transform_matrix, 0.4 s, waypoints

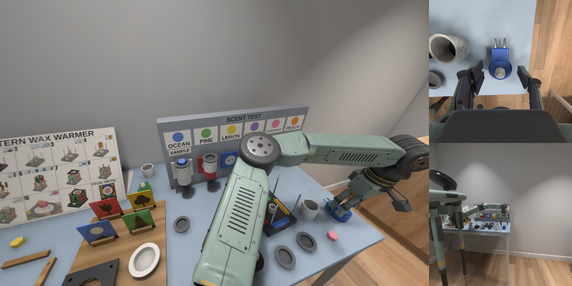R 404 -561 61, 14 -1 -99, -5 -100 0, 68. Base. Camera 242 -28 500, 82 -27 -51, -31 -95 0
matrix: 0.989 -0.051 0.138 0.404 -0.051 -0.999 -0.005 -0.561 0.139 -0.002 -0.990 0.061; gripper: 0.068
base: 0.000 0.000 0.000

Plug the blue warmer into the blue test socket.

matrix: 0.989 -0.052 0.137 0.404 -0.051 -0.999 -0.006 -0.560 0.137 -0.001 -0.991 0.023
